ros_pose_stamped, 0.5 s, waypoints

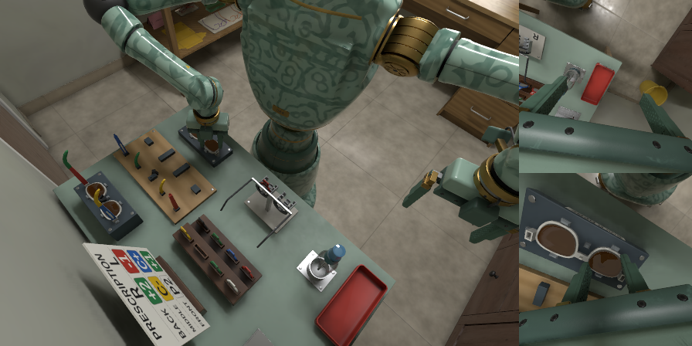R 351 -127 40, 0 0 -100, -48 88 0, 44. L 398 434 310, 0 0 -100, 0 100 0, 110. Base. Camera 736 235 759, -45 -22 -86, -53 85 6
right_pose: {position: {x: 0.3507, y: -0.1268, z: 0.0401}, orientation: {x: -0.249, y: 0.968, z: 0.002, w: 0.000}}
right_gripper: {position: 0.0444}
left_pose: {position: {x: 0.3978, y: 0.4341, z: 0.3097}, orientation: {x: 0.000, y: -1.000, z: 0.000, w: 0.000}}
left_gripper: {position: 0.1100}
base: {forward: 0.0000, left: 0.0000, turn_left: 0.000}

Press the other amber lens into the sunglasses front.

right_pose: {position: {x: 0.3507, y: -0.1268, z: 0.0361}, orientation: {x: -0.246, y: 0.969, z: 0.001, w: 0.001}}
right_gripper: {position: 0.0560}
left_pose: {position: {x: 0.3980, y: 0.4339, z: 0.3096}, orientation: {x: 0.000, y: -1.000, z: 0.000, w: 0.000}}
base: {forward: 0.0000, left: 0.0001, turn_left: 0.000}
